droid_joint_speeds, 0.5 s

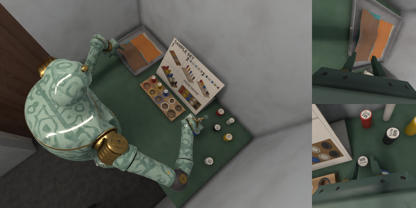R joints 50 63 -68 102 52 -61 -106, 533 -371 53, 57 -6 -82, -9 -100 1, 33. L joints 13 11 11 130 68 -135 136, 445 313 139, 52 -3 -85, 85 -8 52, 45. Torso joints 344. Base. Camera 149 -416 1164, 21 26 -94, 76 -66 -1

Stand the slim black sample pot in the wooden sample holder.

[0.02, 0.01, 0.00, 0.01, 0.02, -0.02, 0.00, 0.77, 0.00, 0.00, 0.00, 0.00, 0.00, 0.00, 0.00, 0.59, 0.000, 0.000, 0.000, 0.000]
